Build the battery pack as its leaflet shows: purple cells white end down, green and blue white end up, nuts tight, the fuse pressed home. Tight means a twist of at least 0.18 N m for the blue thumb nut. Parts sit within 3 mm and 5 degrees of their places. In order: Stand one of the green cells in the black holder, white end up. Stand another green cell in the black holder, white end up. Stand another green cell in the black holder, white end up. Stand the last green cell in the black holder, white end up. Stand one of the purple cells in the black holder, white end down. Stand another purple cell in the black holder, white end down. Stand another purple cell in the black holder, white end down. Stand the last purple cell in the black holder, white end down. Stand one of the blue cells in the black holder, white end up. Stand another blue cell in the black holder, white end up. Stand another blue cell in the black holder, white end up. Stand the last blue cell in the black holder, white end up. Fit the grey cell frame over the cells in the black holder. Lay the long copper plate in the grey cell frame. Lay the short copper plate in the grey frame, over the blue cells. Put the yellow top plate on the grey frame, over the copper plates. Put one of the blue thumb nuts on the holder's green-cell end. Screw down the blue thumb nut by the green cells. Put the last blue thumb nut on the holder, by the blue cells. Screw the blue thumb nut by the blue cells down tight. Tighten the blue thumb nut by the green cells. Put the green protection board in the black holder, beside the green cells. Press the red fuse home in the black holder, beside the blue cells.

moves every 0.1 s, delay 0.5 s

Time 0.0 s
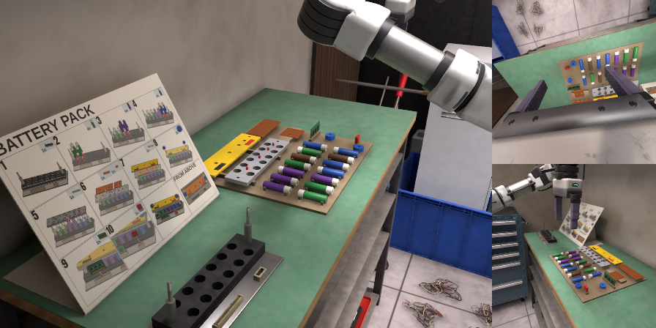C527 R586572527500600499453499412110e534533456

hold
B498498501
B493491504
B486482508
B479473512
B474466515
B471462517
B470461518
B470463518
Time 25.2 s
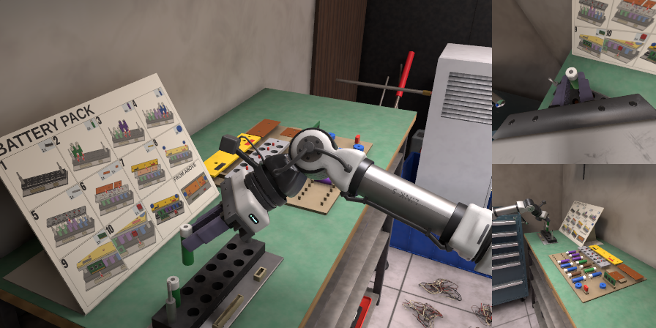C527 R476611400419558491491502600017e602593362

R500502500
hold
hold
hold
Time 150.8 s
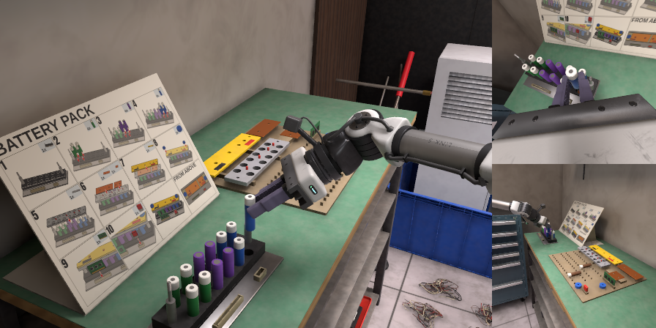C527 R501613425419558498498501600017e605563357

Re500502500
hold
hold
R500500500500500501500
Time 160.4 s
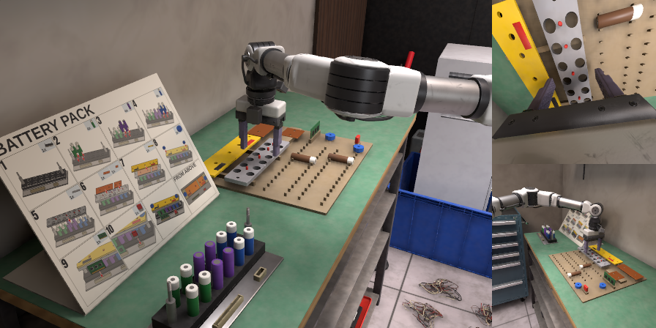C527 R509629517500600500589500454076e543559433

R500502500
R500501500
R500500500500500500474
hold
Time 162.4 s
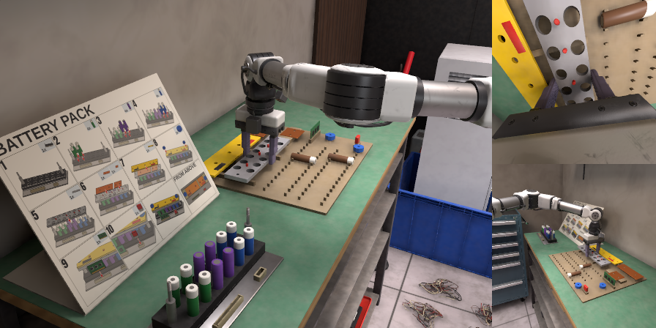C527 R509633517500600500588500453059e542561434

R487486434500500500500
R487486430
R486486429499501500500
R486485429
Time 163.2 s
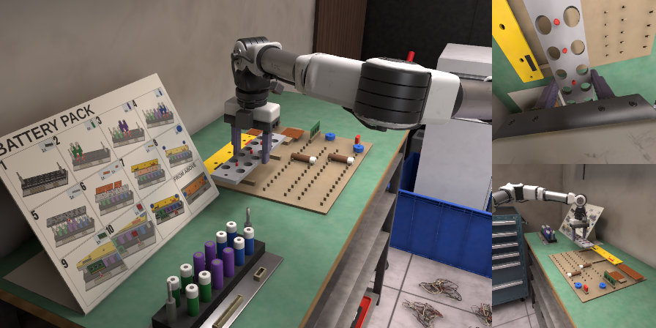C527 R502619486500600501588500453059e551554409

R487486429499501500500
R487487430
R488489436
R490493445500501500500
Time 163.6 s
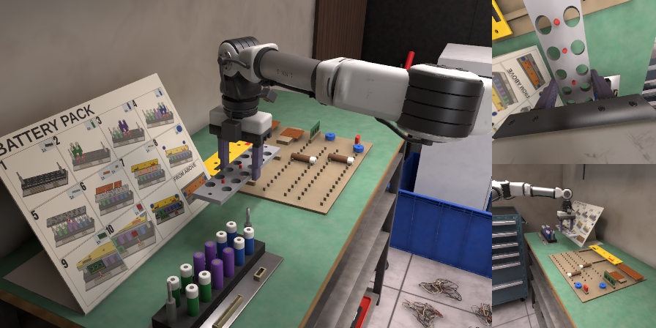C527 R496613457500600500587500451059e561551393

R493501460
R495508474
R497514487
R499515495
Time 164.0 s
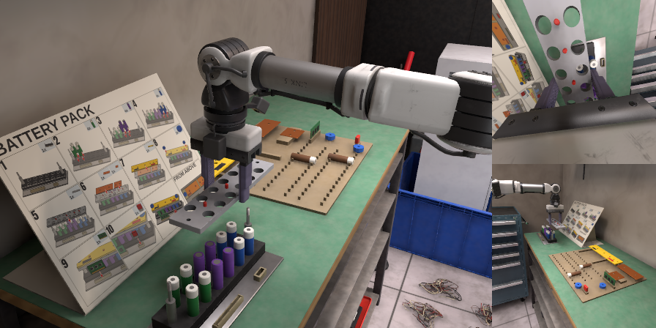C527 R490607427500600500587500450059e569551383

R500511500
R500505501
hold
R500501500
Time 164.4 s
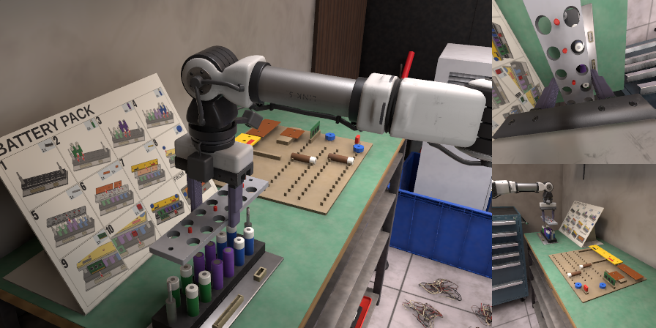C527 R487607410500600501586500449059e572552380

hold
hold
hold
hold
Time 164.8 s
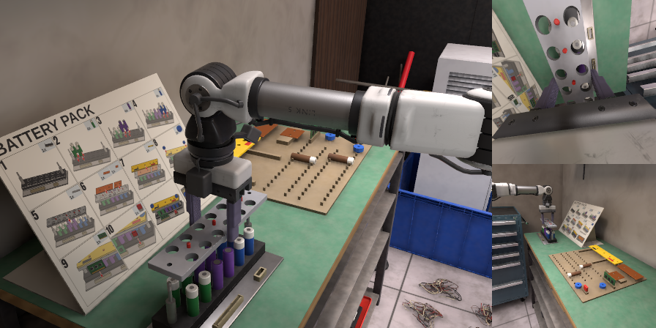C527 R487612409500600500586500449059e572554379

hold
hold
hold
R500499501
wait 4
R501501500
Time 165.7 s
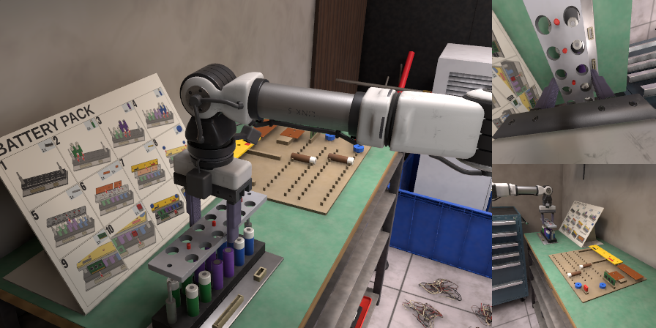C527 R487612409500600500586500449059e572554379

hold
R500503499
R499504499
R499506499
R499505499
R500504499
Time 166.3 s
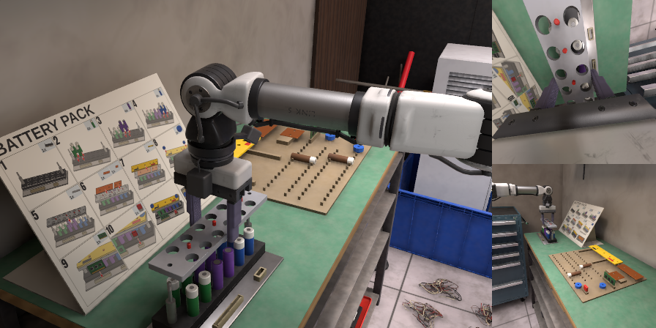C527 R487612409500600500586500449059e572554379

R500504500
R500504500
R500504500
R500505500
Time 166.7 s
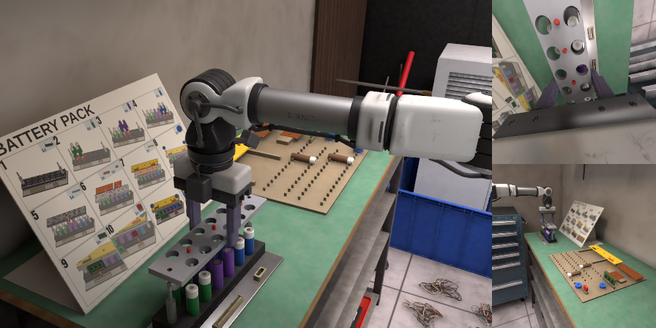C527 R486614408500600500586500449059e572555379

R500506500
R500507500
R499500500
R500500500
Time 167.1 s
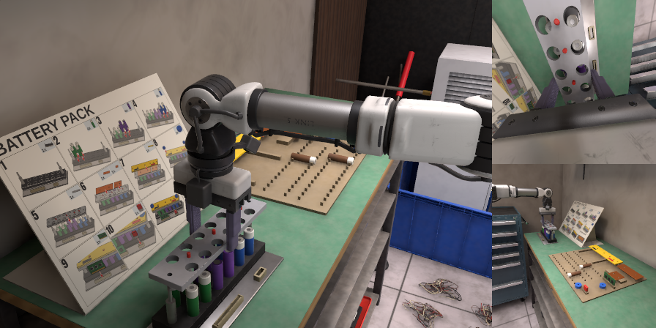C527 R486616408500600500586500449059e572556379

hold
R501500500
hold
hold
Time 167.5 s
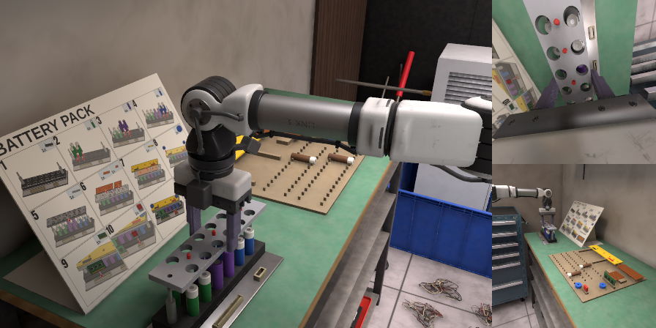C527 R486616408500600501586500449059e572557379

hold
R500499500
R500498499499500501500
R501498499
R501499499
R501501500
R500501501
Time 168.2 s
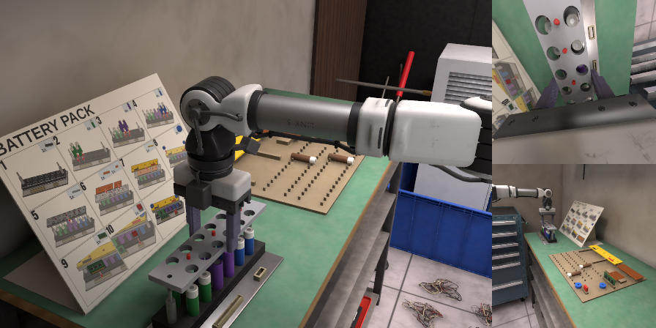C527 R486616408500600500586500449059e572557379

R499501501
R499501501
R499502500500500500500
R499502499
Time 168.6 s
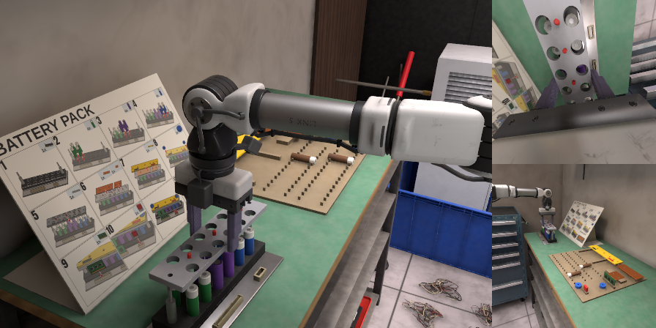C527 R487616408499600500586500449059e573556378

R500502499
R501501499
hold
R501501500
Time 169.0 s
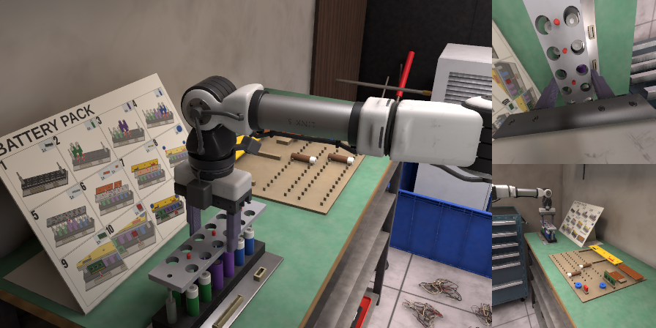C527 R486616408500600500586500449059e572556379

hold
R500501500
R500501500
R500502500
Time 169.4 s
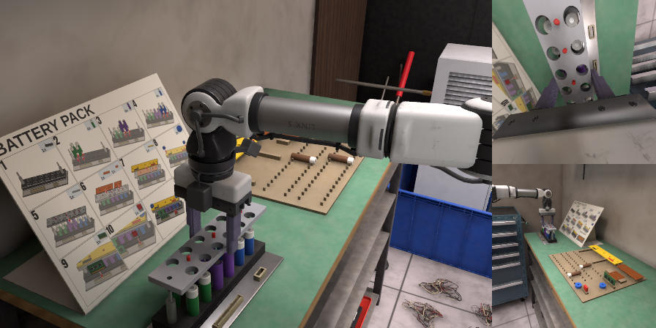C527 R486617408499600500586501449059e572557378

R500502500
R500503500
R500503500
R500503500
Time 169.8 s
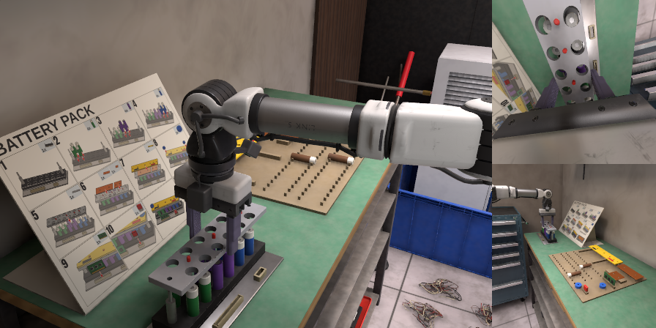C527 R486618408499600500586500449059e572557378

hold
R500501499
hold
R501501499
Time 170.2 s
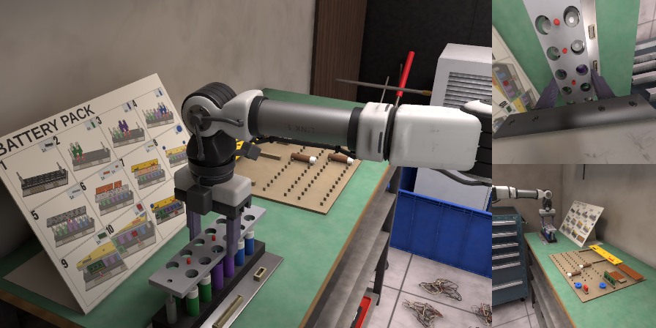C527 R486619408499600500586500449059e572558378

R501501500
R502501501
R501501501
hold
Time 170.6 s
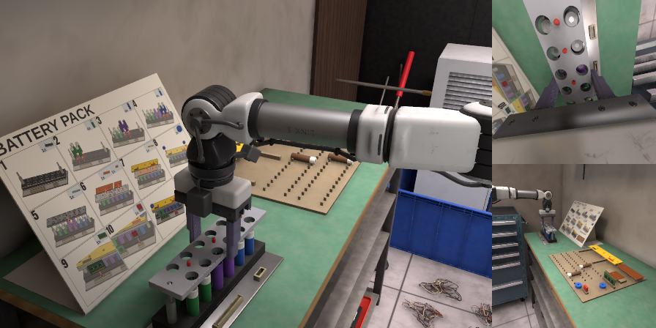C527 R486620408499600500586500449059e572558378

R500502501
R499502500
R499503500
R499503499
R500503499
R500504499
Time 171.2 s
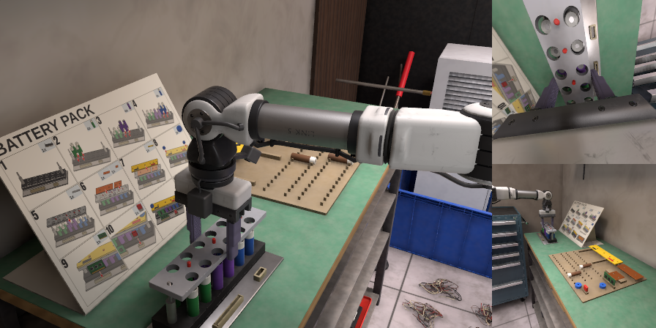C527 R486620408499600500586501449059e572558378

R501504500
R500505500
R500507500
R500500500
hold
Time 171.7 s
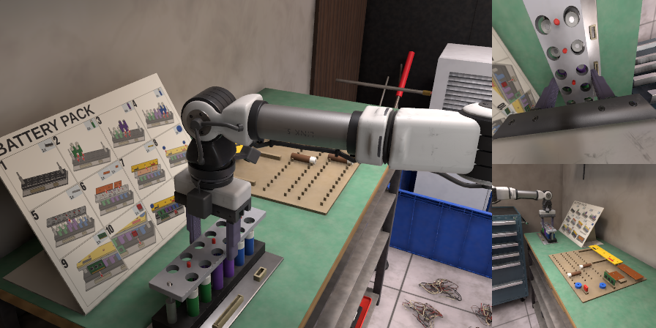C527 R486620408500600500586501449059e572559378

hold
hold
hold
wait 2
R500499499
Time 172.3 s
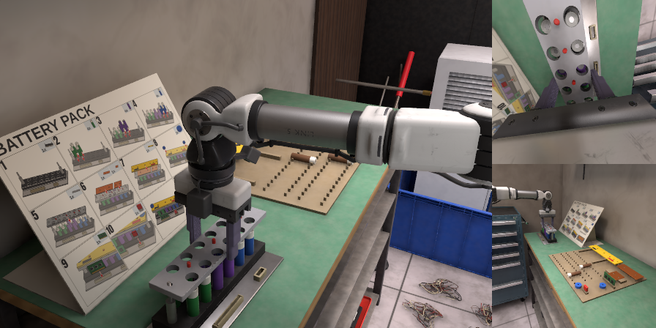C527 R486620408500600500586500449059e572558378

hold
R500499500
R500500501
R499501500
hold
R500501498
R501501499
hold
R501501500
R501501501
